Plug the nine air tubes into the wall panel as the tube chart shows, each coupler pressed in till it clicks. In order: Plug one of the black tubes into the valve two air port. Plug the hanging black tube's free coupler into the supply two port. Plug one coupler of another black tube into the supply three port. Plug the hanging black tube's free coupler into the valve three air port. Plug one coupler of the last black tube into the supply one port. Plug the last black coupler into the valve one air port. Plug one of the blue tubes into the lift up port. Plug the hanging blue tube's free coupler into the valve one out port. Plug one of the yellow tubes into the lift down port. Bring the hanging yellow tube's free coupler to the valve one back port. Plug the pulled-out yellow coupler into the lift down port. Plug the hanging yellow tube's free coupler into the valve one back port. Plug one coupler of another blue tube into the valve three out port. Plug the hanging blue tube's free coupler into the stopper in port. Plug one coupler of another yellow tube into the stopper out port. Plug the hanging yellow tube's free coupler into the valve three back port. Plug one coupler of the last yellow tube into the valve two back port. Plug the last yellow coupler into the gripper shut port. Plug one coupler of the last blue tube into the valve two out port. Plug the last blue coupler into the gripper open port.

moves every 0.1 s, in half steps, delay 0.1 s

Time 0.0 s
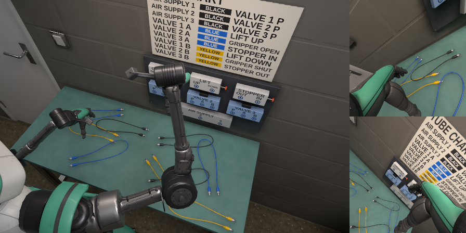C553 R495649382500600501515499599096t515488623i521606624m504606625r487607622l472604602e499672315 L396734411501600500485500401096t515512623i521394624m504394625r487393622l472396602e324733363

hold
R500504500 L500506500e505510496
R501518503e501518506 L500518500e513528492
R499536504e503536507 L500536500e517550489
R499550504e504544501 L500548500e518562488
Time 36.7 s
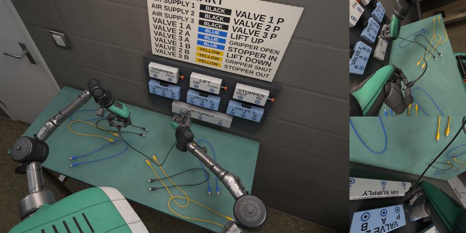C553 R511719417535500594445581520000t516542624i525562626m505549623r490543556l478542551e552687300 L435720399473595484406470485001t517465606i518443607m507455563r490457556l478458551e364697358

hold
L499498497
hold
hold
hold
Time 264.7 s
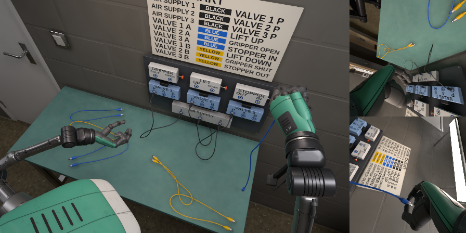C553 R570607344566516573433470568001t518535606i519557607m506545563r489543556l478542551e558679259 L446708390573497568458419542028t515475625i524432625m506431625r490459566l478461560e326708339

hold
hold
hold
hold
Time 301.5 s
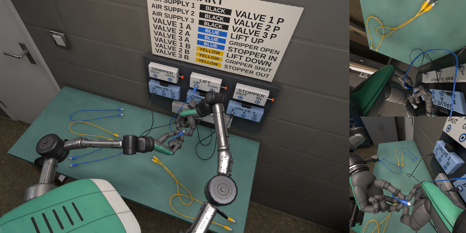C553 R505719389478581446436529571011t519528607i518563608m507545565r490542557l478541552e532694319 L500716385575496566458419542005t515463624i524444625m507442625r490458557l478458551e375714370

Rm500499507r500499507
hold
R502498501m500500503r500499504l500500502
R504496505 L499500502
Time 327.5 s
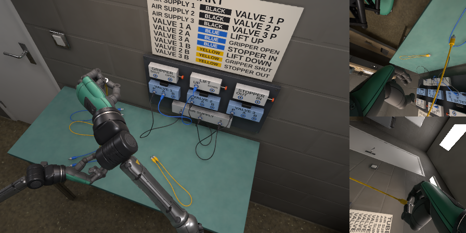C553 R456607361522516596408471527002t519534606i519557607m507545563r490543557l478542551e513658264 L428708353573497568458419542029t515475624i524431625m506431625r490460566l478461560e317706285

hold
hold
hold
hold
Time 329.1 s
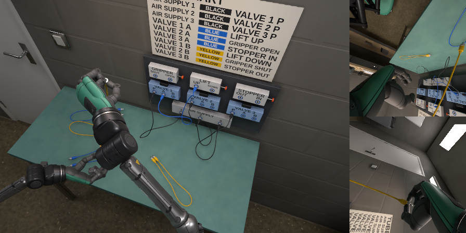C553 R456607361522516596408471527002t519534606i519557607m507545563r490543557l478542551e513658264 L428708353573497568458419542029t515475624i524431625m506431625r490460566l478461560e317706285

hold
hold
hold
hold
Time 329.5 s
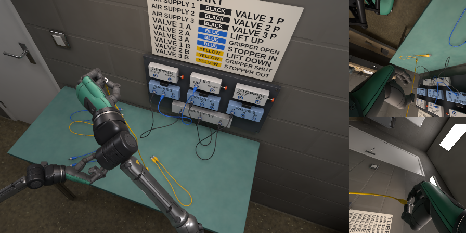C553 R456607361522516596408471527002t519534606i519557607m507545563r490543557l478542551e513658264 L428708353573497568458419542029t515475624i524431625m506431625r490460566l478461560e317706285

hold
hold
hold
hold
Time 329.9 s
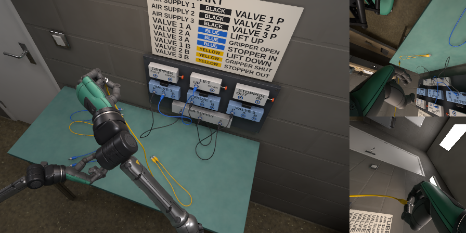C553 R456607361522516596408471527002t519534606i519557607m507545563r490543557l478542551e513658264 L428708353573497568458419542029t515475624i524431625m506431625r490460566l478461560e317706285

hold
hold
hold
hold
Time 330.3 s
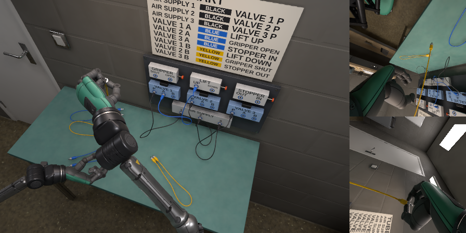C553 R456607361522516596408471527002t519534606i519557607m507545563r490543557l478542551e513658264 L428708353573497568458419542029t515475624i524431625m506431625r490460566l478461560e317706285

hold
hold
hold
hold
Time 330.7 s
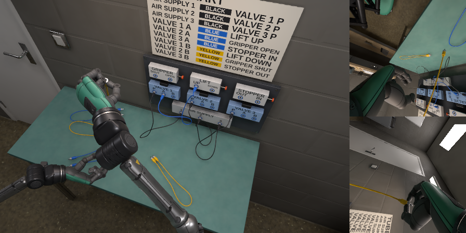C553 R456607361522516596408471527002t519534606i519557607m507545563r490543557l478542551e513658264 L428708353573497568458419542029t515475624i524431625m506431625r490460566l478461560e317706285

hold
hold
hold
hold
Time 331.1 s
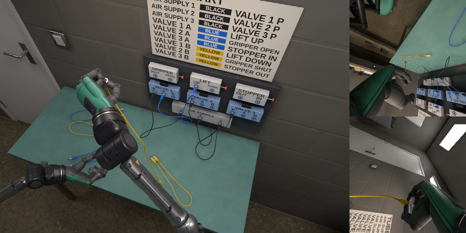C553 R456607361522516596408471527002t519534606i519557607m507545563r490543557l478542551e513658264 L428708353573497568458419542029t515475624i524431625m506431625r490460566l478461560e317706285

hold
hold
hold
hold
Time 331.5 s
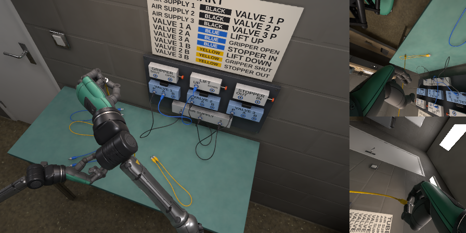C553 R456607361522516596408471527002t519534606i519557607m507545563r490543557l478542551e513658264 L428708353573497568458419542029t515475624i524431625m506431625r490460566l478461560e317706285

hold
hold
hold
hold
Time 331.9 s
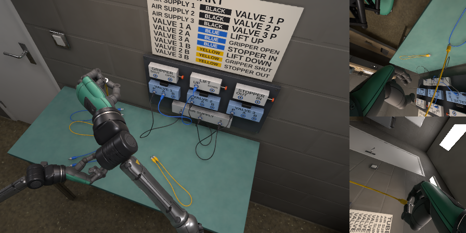C553 R456607361522516596408471527002t519534606i519557607m507545563r490543557l478542551e513658264 L428708353573497568458419542029t515475624i524431625m506431625r490460566l478461560e317706285

hold
hold
hold
hold
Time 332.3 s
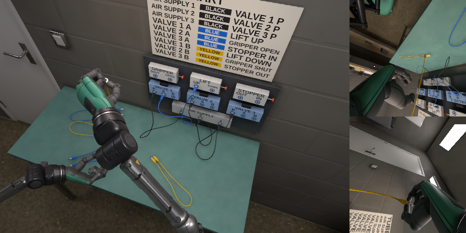C553 R456607361522516596408471527002t519534606i519557607m507545563r490543557l478542551e513658264 L428708353573497568458419542029t515475624i524431625m506431625r490460566l478461560e317706285

hold
hold
hold
hold
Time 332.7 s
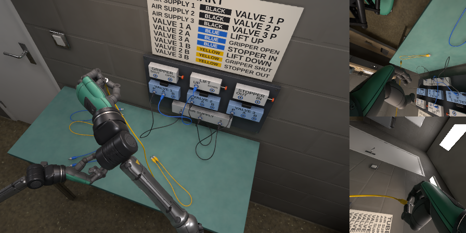C553 R456607361522516596408471527002t519534606i519557607m507545563r490543557l478542551e513658264 L428708353573497568458419542029t515475624i524431625m506431625r490460566l478461560e317706285

hold
hold
hold
hold
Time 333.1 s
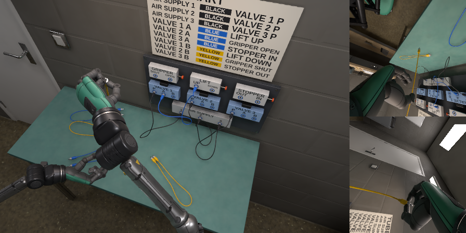C553 R456607361522516596408471527002t519534606i519557607m507545563r490543557l478542551e513658264 L428708353573497568458419542029t515475624i524431625m506431625r490460566l478461560e317706285

hold
hold
hold
hold
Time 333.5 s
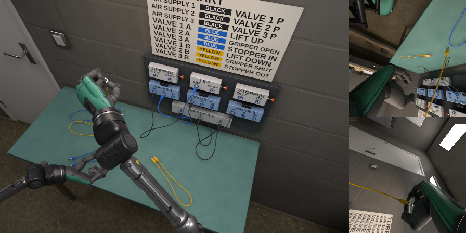C553 R456607361522516596408471527002t519534606i519557607m507545563r490543557l478542551e513658264 L428708353573497568458419542029t515475624i524431625m506431625r490460566l478461560e317706285

hold
hold
hold
hold
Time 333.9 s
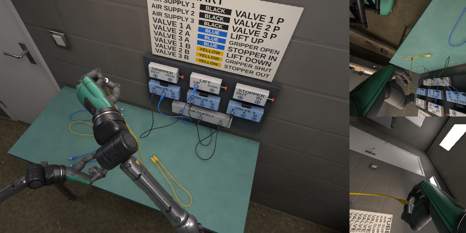C553 R456607361522516596408471527002t519534606i519557607m507545563r490543557l478542551e513658264 L428708353573497568458419542029t515475624i524431625m506431625r490460566l478461560e317706285

hold
hold
hold
hold
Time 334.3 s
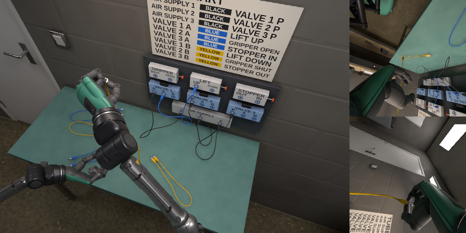C553 R456607361522516596408471527002t519534606i519557607m507545563r490543557l478542551e513658264 L428708353573497568458419542029t515475624i524431625m506431625r490460566l478461560e317706285

hold
hold
hold
hold
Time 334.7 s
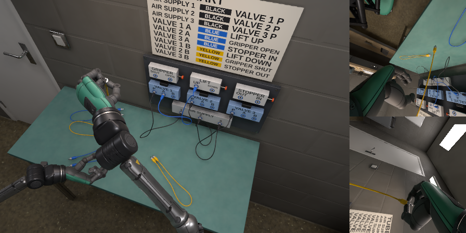C553 R456607361522516596408471527002t519534606i519557607m507545563r490543557l478542551e513658264 L428708353573497568458419542029t515475624i524431625m506431625r490460566l478461560e317706285

hold
hold
hold
hold
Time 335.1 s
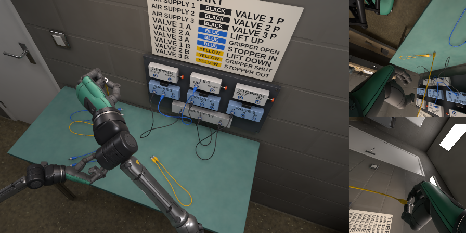C553 R456607361522516596408471527002t519534606i519557607m507545563r490543557l478542551e513658264 L428708353573497568458419542029t515475624i524431625m506431625r490460566l478461560e317706285

hold
hold
hold
hold
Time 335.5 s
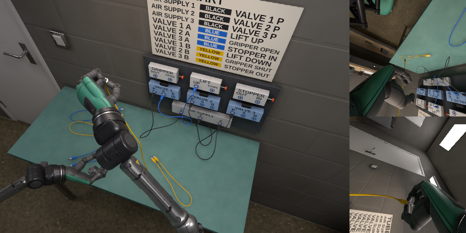C553 R456607361522516596408471527002t519534606i519557607m507545563r490543557l478542551e513658264 L428708353573497568458419542029t515475624i524431625m506431625r490460566l478461560e317706285

hold
hold
hold
hold
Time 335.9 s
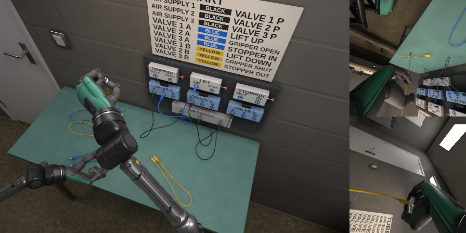C553 R456607361522516596408471527002t519534606i519557607m507545563r490543557l478542551e513658264 L428708353573497568458419542029t515475624i524431625m506431625r490460566l478461560e317706285

hold
hold
hold
hold
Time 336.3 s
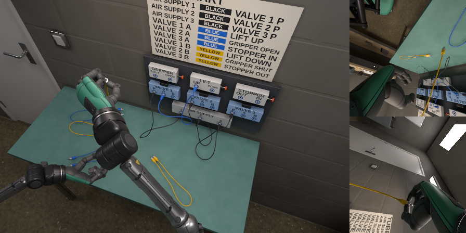C553 R456607361522516596408471527002t519534606i519557607m507545563r490543557l478542551e513658264 L428708353573497568458419542029t515475624i524431625m506431625r490460566l478461560e317706285

hold
hold
hold
hold
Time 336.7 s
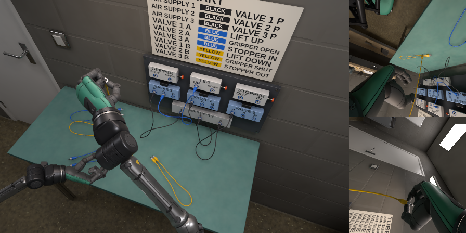C553 R456607361522516596408471527002t519534606i519557607m507545563r490543557l478542551e513658264 L428708353573497568458419542029t515475624i524431625m506431625r490460566l478461560e317706285

hold
hold
hold
hold
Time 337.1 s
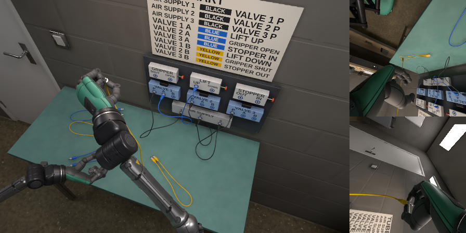C553 R456607361522516596408471527002t519534606i519557607m507545563r490543557l478542551e513658264 L428708353573497568458419542029t515475624i524431625m506431625r490460566l478461560e317706285

hold
hold
hold
hold
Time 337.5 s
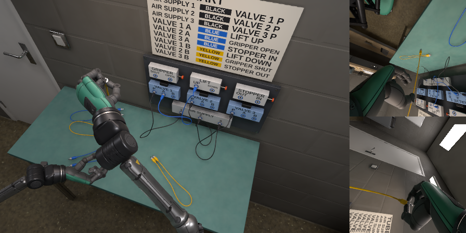C553 R456607361522516596408471527002t519534606i519557607m507545563r490543557l478542551e513658264 L428708353573497568458419542029t515475624i524431625m506431625r490460566l478461560e317706285

hold
hold
hold
hold
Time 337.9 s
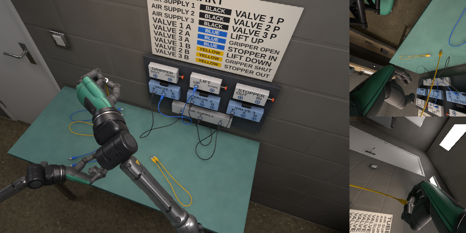C553 R456607361522516596408471527002t519534606i519557607m507545563r490543557l478542551e513658264 L428708353573497568458419542029t515475624i524431625m506431625r490460566l478461560e317706285

hold
hold
hold
hold
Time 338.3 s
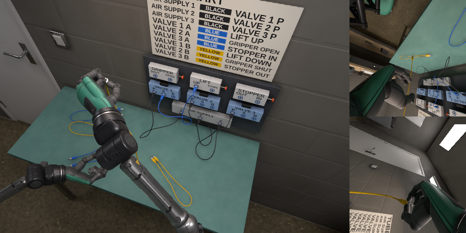C553 R456607361522516596408471527002t519534606i519557607m507545563r490543557l478542551e513658264 L428708353573497568458419542029t515475624i524431625m506431625r490460566l478461560e317706285

hold
hold
hold
hold
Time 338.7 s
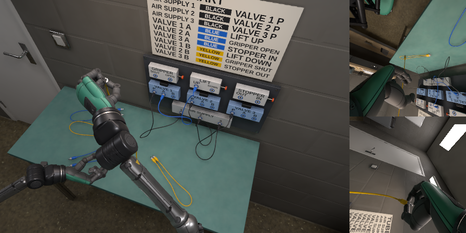C553 R456607361522516596408471527002t519534606i519557607m507545563r490543557l478542551e513658264 L428708353573497568458419542029t515475624i524431625m506431625r490460566l478461560e317706285

hold
hold
hold
hold
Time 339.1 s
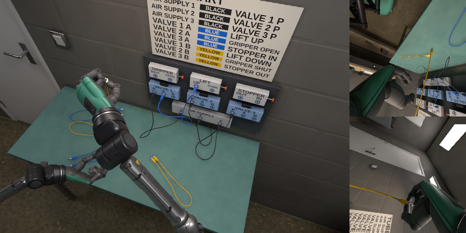C553 R456607361522516596408471527002t519534606i519557607m507545563r490543557l478542551e513658264 L428708353573497568458419542029t515475624i524431625m506431625r490460566l478461560e317706285

hold
hold
hold
hold
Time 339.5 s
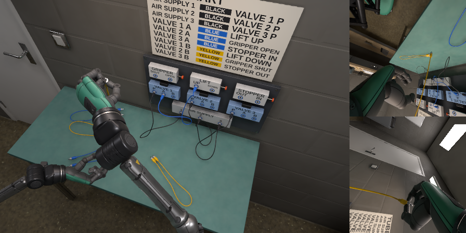C553 R456607361522516596408471527002t519534606i519557607m507545563r490543557l478542551e513658264 L428708353573497568458419542029t515475624i524431625m506431625r490460566l478461560e317706285

hold
hold
hold
hold
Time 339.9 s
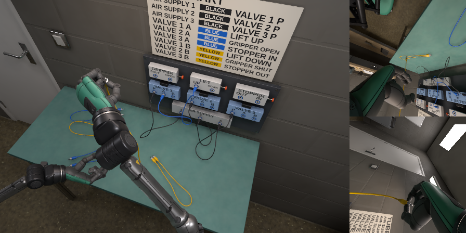C553 R456607361522516596408471527002t519534606i519557607m507545563r490543557l478542551e513658264 L428708353573497568458419542029t515475624i524431625m506431625r490460566l478461560e317706285

hold
hold
hold
hold
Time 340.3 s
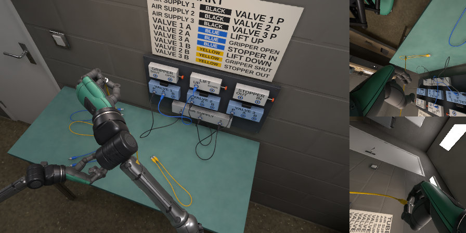C553 R456607361522516596408471527002t519534606i519557607m507545563r490543557l478542551e513658264 L428708353573497568458419542029t515475624i524431625m506431625r490460566l478461560e317706285

hold
hold
hold
hold
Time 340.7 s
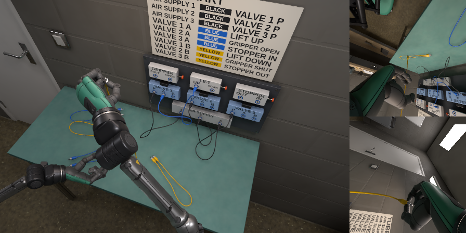C553 R456607361522516596408471527002t519534606i519557607m507545563r490543557l478542551e513658264 L428708353573497568458419542029t515475624i524431625m506431625r490460566l478461560e317706285

hold
hold
hold
hold
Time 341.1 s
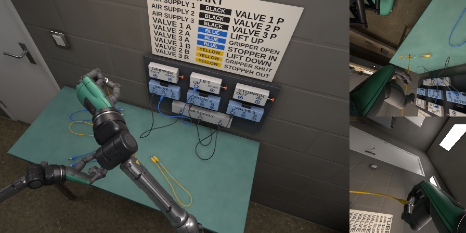C553 R456607361522516596408471527002t519534606i519557607m507545563r490543557l478542551e513658264 L428708353573497568458419542029t515475624i524431625m506431625r490460566l478461560e317706285

hold
hold
hold
hold
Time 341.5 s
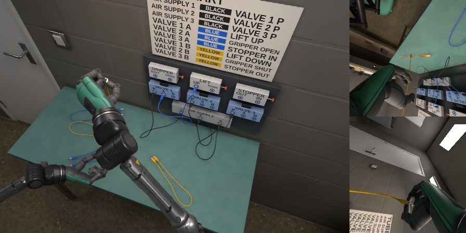C553 R456607361522516596408471527002t519534606i519557607m507545563r490543557l478542551e513658264 L428708353573497568458419542029t515475624i524431625m506431625r490460566l478461560e317706285

hold
hold
hold
hold
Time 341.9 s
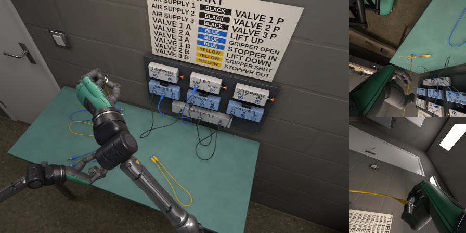C553 R456607361522516596408471527002t519534606i519557607m507545563r490543557l478542551e513658264 L428708353573497568458419542029t515475624i524431625m506431625r490460566l478461560e317706285

hold
hold
hold
hold
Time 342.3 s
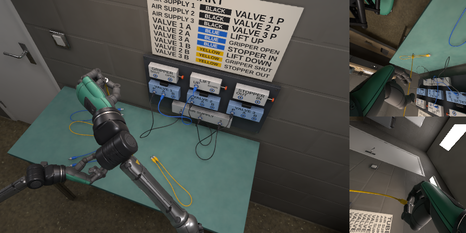C553 R456607361522516596408471527002t519534606i519557607m507545563r490543557l478542551e513658264 L428708353573497568458419542029t515475624i524431625m506431625r490460566l478461560e317706285

hold
hold
hold
hold
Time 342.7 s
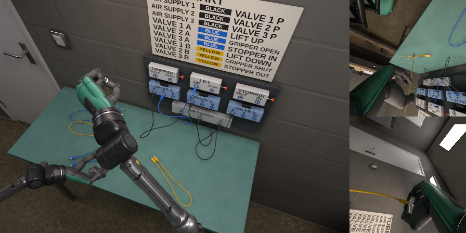C553 R456607361522516596408471527002t519534606i519557607m507545563r490543557l478542551e513658264 L428708353573497568458419542029t515475624i524431625m506431625r490460566l478461560e317706285

hold
hold
hold
hold
